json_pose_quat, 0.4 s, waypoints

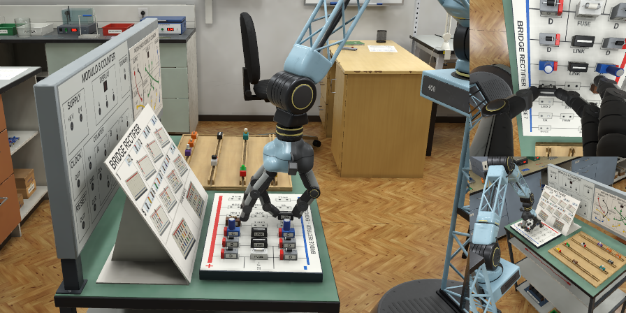R 718 240 70, 2 -1 -100, 96 -28 2, 28, tips 0 -28 175, 30 95 177, 0 24 176, -30 95 177. Camera 1096 1321 630, -22 -91 -35, -97 23 -1
{"arm": {"position": [0.718, 0.240, 0.070], "rotation": [0.008, 0.799, 0.601, 0.004], "gripper": 0.028, "thumb": [0.000, -0.028, 0.175], "index": [0.030, 0.095, 0.177], "middle": [0.000, 0.024, 0.176], "ring": [-0.030, 0.095, 0.177]}}

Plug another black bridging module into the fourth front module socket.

{"arm": {"position": [0.717, 0.240, 0.067], "rotation": [0.001, 0.799, 0.602, 0.005], "gripper": 0.014, "thumb": [0.000, 0.008, 0.158], "middle": [0.000, -0.027, 0.146], "ring": [-0.030, 0.094, 0.177]}}
